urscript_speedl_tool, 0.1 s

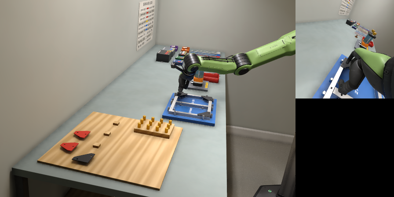R 197 530 1479, -16 99 2, 15 1 99, 39, tips 15 10 114, 15 84 116, 6 43 74, -10 40 66. Base. Camera 592, 3 36 93, 100 -7 0

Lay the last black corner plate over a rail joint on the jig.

speedl(in_tool([0.003, 0.004, 0.005, 0.00, 0.00, 0.00]), a=5)
rq_move(153)
set_thumb([0.000, 0.000, 0.000])
set_index([0.000, 0.000, 0.000])
set_middle([0.000, 0.000, 0.000])
set_ring([0.000, 0.000, 0.000])
set_base([0.038, 0.000, -0.01])
